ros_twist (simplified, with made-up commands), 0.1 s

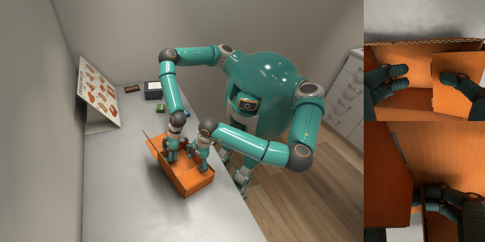R 552 -87 2, 30 1 -95, 27 96 9, 0, tips 0 -12 127, 12 4 126, -12 3 129. L 500 54 78, 7 -14 -99, 23 97 -12, 44, tips 0 31 129, 12 -31 131, -12 -30 130. Base. Camera 906 429 831, -48 -56 -68, -77 64 2

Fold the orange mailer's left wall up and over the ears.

right_twist: {linear: {x: 0.000, y: 0.000, z: 0.000}, angular: {x: 0.00, y: 0.00, z: 0.00}}
right_gripper: {position: 0.000}
right_thumb: {thumb_x: 0.000, thumb_y: 0.000, thumb_z: 0.000}
right_index: {index_x: 0.000, index_y: 0.000, index_z: 0.000}
right_middle: {middle_x: 0.000, middle_y: 0.000, middle_z: 0.000}
left_twist: {linear: {x: 0.029, y: 0.166, z: 0.176}, angular: {x: -0.10, y: 0.02, z: -0.01}}
left_gripper: {position: 0.046}
left_thumb: {thumb_x: 0.000, thumb_y: 0.010, thumb_z: 0.004}
left_index: {index_x: 0.000, index_y: 0.000, index_z: 0.000}
left_middle: {middle_x: 0.000, middle_y: 0.000, middle_z: 0.000}
cmd_vel: {linear: {x: 0.000, y: 0.000}, angular: {z: 0.00}}
